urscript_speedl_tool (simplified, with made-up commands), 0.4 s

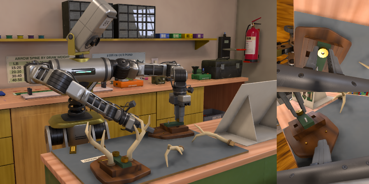R 59 417 1367, 91 41 1, 1 0 -100, 0. L 196 381 1433, 0 100 -1, 50 -1 -86, 24. Base. Camera 456, 0 17 99, 100 0 0

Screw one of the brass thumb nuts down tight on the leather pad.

right: speedl(in_tool([0.000, 0.000, 0.000, 0.00, 0.00, 0.00]), a=5)
right: rq_move(255)
left: speedl(in_tool([0.000, -0.001, 0.000, 0.00, 0.01, 1.92]), a=5)
left: rq_move(255)
set_base([0.000, 0.000, 0.000])
